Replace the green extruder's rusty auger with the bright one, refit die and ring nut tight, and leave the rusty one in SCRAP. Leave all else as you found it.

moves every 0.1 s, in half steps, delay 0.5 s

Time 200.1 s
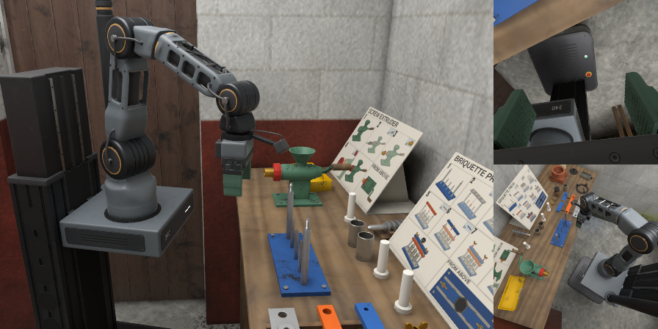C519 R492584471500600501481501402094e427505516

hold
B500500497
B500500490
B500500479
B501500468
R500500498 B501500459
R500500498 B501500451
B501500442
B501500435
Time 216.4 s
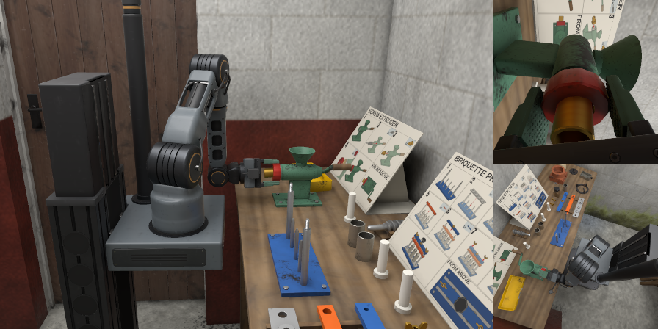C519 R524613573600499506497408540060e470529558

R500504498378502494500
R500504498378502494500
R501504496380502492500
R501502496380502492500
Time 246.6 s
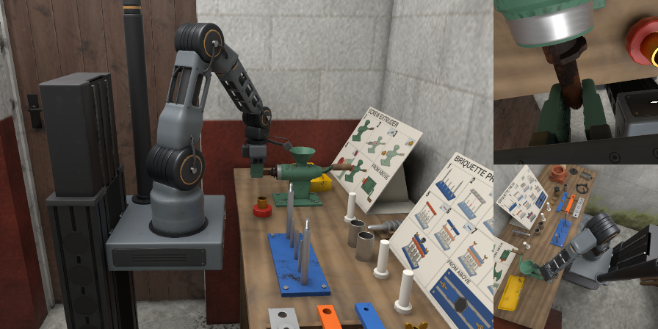C519 R504616572501600499506499400017e467508523

hold
hold
hold
R502500500
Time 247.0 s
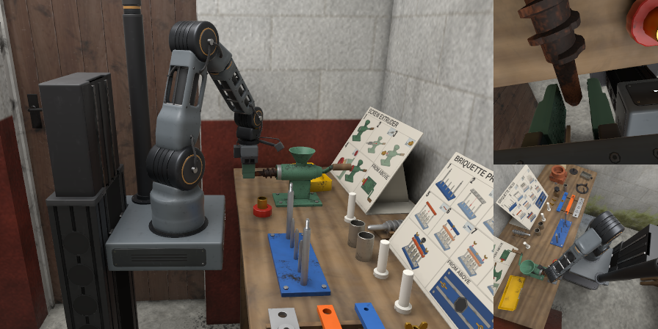C519 R499616572500600500506500400031e464507521

R518500500
R538500501
R556502502
R564500505
R558500504
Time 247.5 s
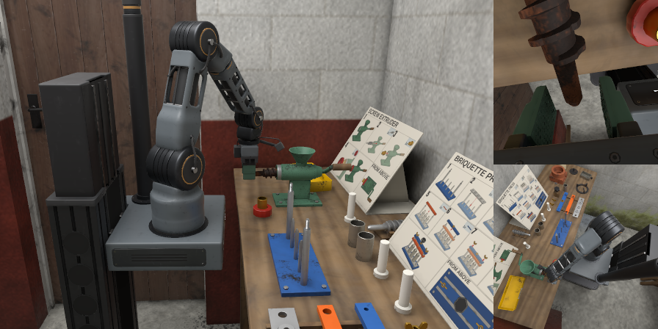C519 R499616572500600500506500400048e464507521

R548500502
R528500500
R510500499498500498500
R500500500
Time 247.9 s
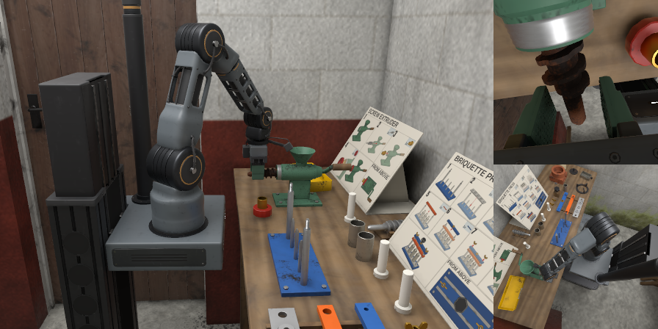C519 R507616572499600500506500400048e467508523

R498500500500500500460
R500500500500500500460
R500500500500500500460
hold
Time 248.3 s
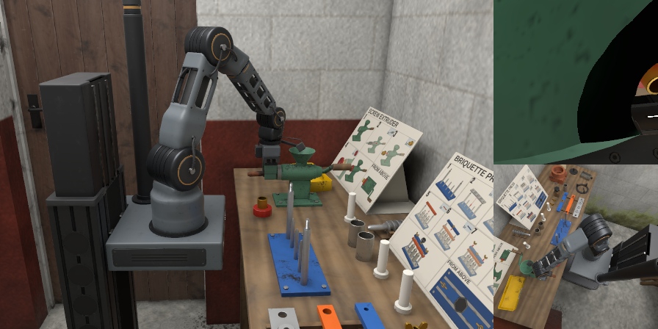C519 R516616573499600500506500400048e473510526

R500500500500500500460
R500500498500500500463
hold
hold
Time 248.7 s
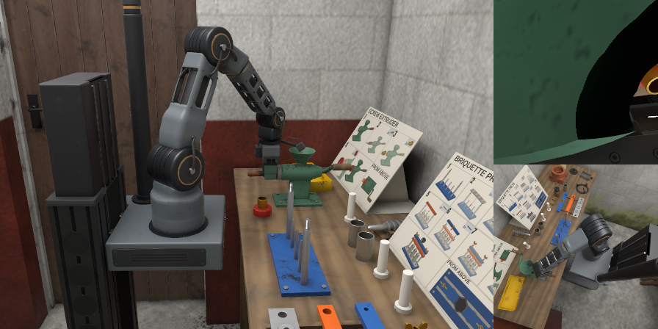C519 R516616573500600499506499400048e473510526

hold
hold
hold
R490500497
R476500497
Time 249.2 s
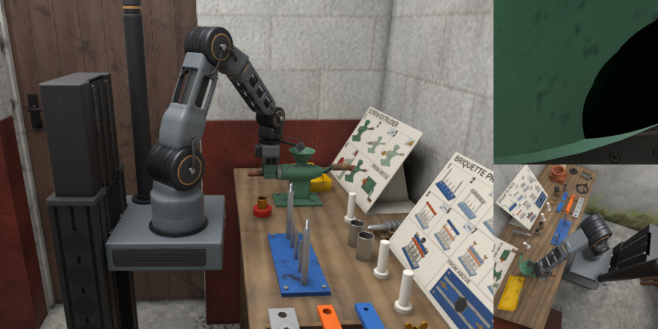C519 R516616573500600500507500400036e473510526

R454500496
R440498496500502500500
R426496496
R417494499500504500500
R423488516500512500500
R438484538502524500500
R467478564502542500500
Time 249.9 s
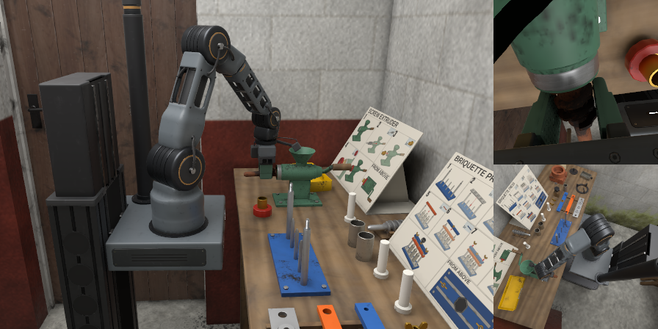C519 R511616573500600499506499400036e470509525

R495472582500556500500
R530474591500566500500
R557480588502572500500
R582488580502574498500
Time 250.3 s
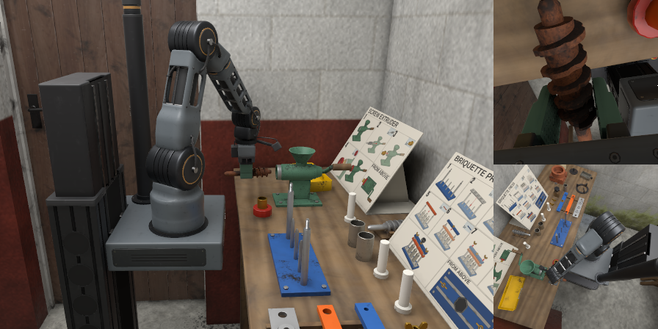C519 R495616573500600499502499400036e463507521

R599494572502574498500
R608498567500572498500
R607502563500572498500
R595508555500566498500
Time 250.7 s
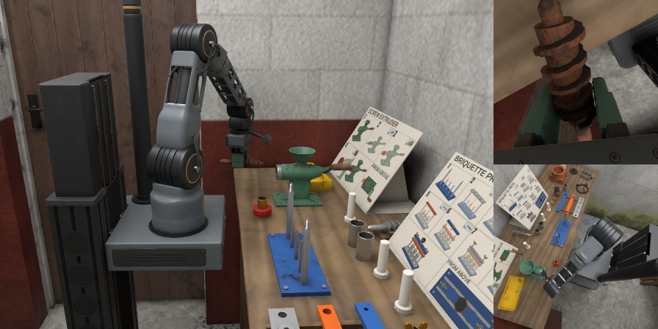C519 R493611589500600499465499406036e464509529

R579512545502556498500
R554512532502540498500
R534510519500526498500
R515504508500512498500
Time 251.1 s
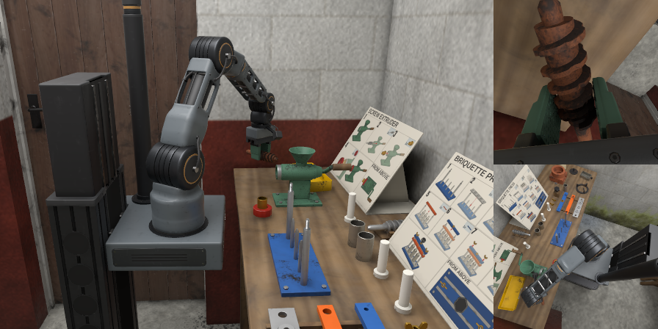C519 R512610605499600499421499438036e475518542

hold
R500496500500500500500
hold
hold
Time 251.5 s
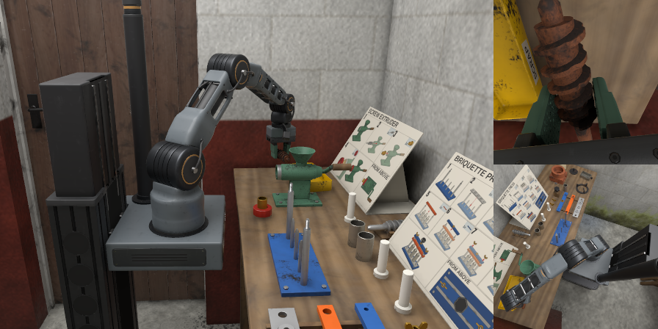C519 R529613615499600500403499475036e485529551

R512500500
R530504504
R555512509
R575516514500502500500
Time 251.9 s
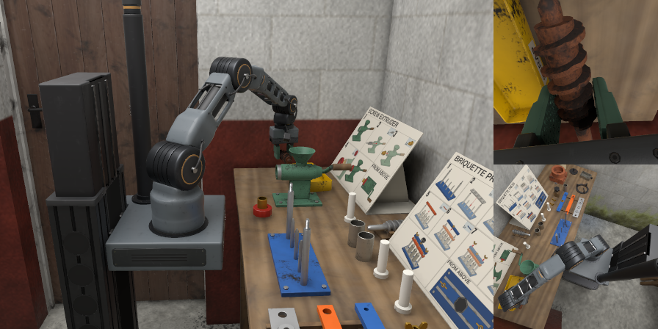C519 R531614616500600500402500480036e486531552

R587526516
R587534514
R569548511
R547558508500502498500
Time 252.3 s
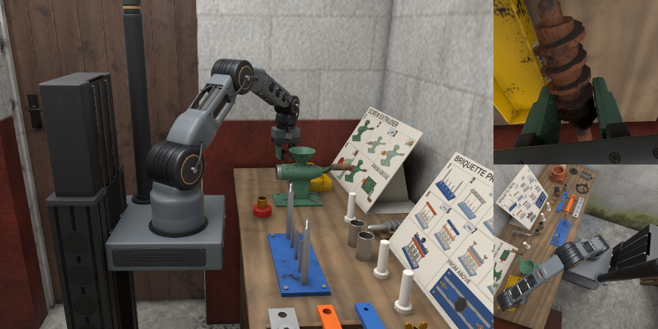C519 R534615616499600500402499480036e488533553

R524562505
R508558503
R500542500
R500526500
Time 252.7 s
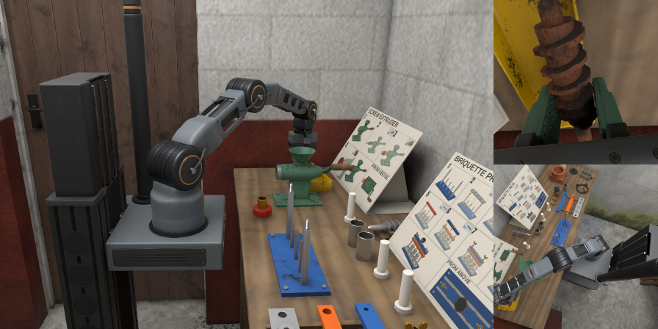C519 R551620620499600500402499481036e498549557

R500510500
hold
hold
R500498500
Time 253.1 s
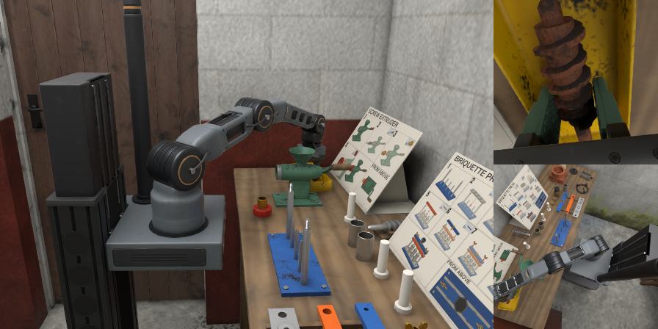C519 R557634621499600500402499482036e503562560

hold
R500498500500500500500
hold
R500496500
hold
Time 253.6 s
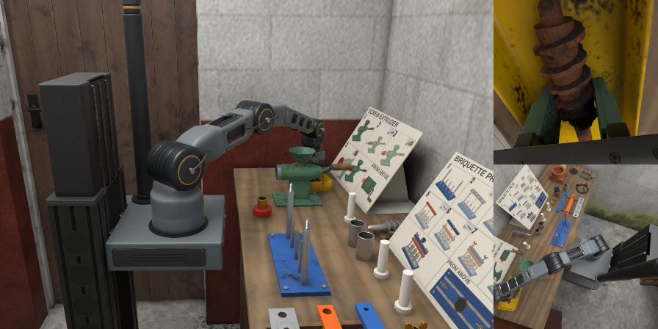C519 R557637621500600501402500482036e503563560

hold
hold
hold
R500500498500500500510
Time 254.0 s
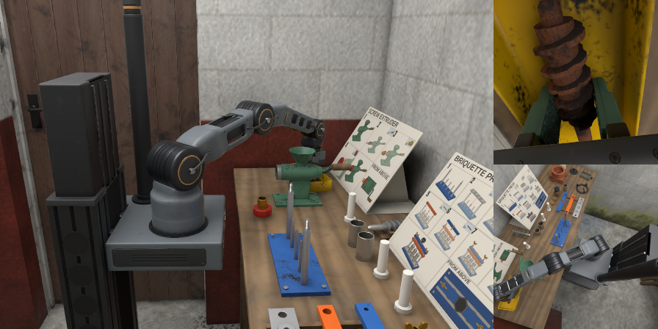C519 R557637621499600501402500482036e503563560

R500500498500500500508
hold
hold
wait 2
R498496500
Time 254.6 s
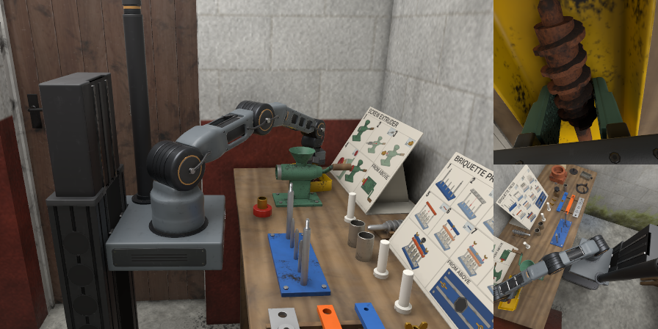C519 R557637621499600501402500482036e503564560

R498490500498500500500
R498474498498498500500
R498452498
R501426494500494500516
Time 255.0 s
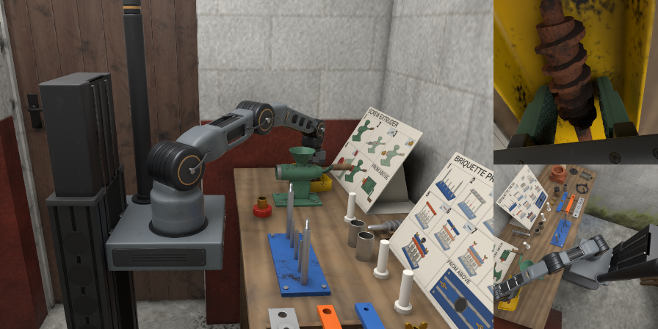C519 R558636621499600501402500482044e503564560

R504406488498488500500
R507392481496480497500
R510382473496472497500
R511382465496468497500
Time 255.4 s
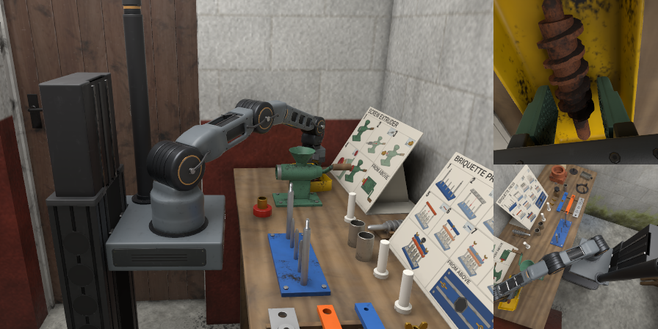C519 R557633621500600500402499481044e503562560

R516386456494466499500
R520400442494464499500
R524418425494464499500
R531442407492464501500
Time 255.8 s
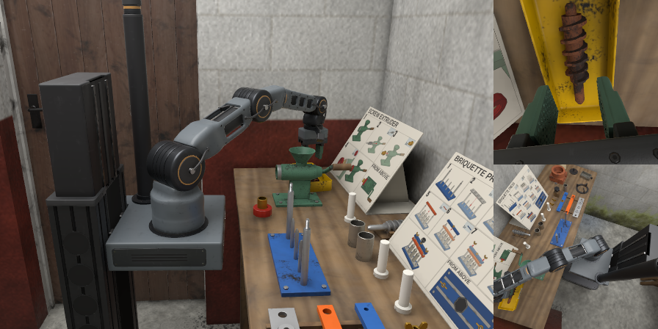C519 R558612618501600499405500470048e501553557

R537464394492464501500
R540482386492464501500
R541492378494464501500
R541498378494466503500
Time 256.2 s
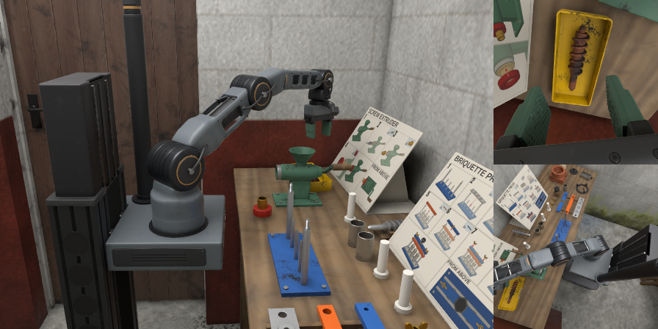C519 R562590608503600496415500447060e500543551

R541500378492466503500
R541498378492466503500
R541498378492464503500
R543500379491464505500
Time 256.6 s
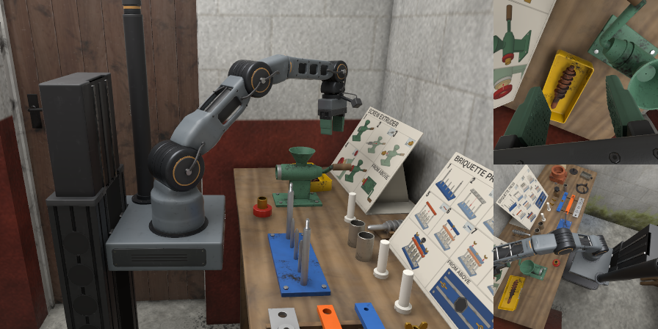C519 R570583585504600492433497426060e499532540

R540502380491464505500
R540510384493466507500
R535524394493464507500
R530548409491464507500
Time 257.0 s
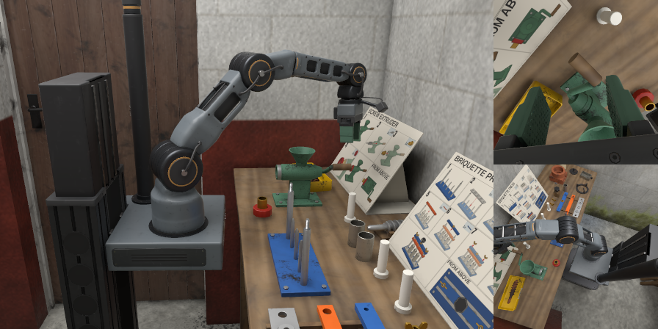C519 R578582559505599488453492412060e500526528

R524572429491464507500
R517592448493468507500
R513606465495472507500
R509602479495478505500
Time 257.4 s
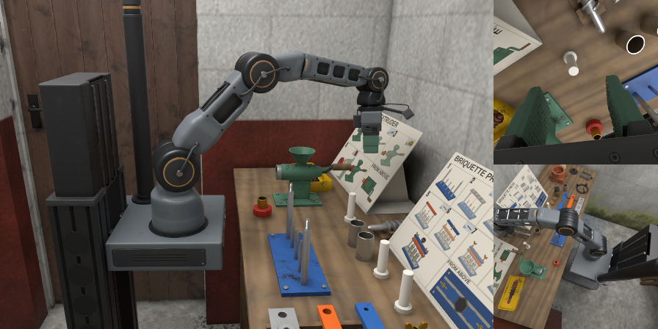C519 R587584534504599485478486403060e503525519

R504590488497484504500
R503566494498490500500
R501542496
R500522500
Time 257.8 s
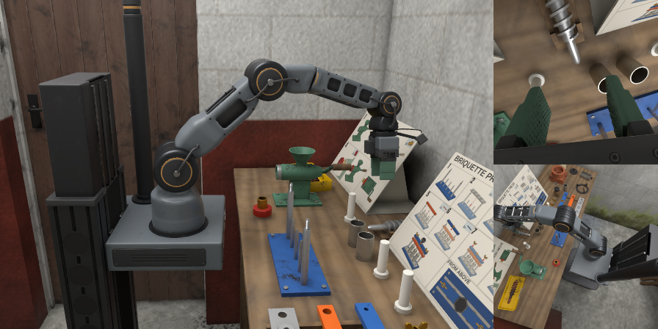C519 R591600520503598480504480402060e508529514

hold
hold
hold
R514506502500500500492
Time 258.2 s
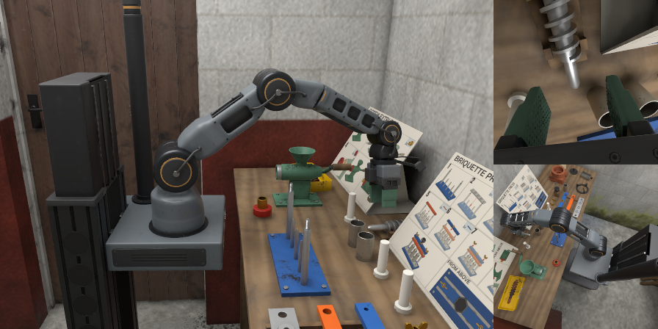C519 R592617517503598479515479403060e514535514

R530514502
R550524505
R558530506
R548538502
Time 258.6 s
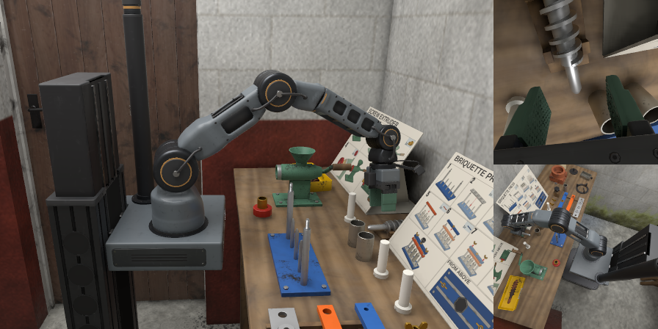C519 R592619517503598479514479403060e514536514

R531544496
R515542492
R507540491
R503530492
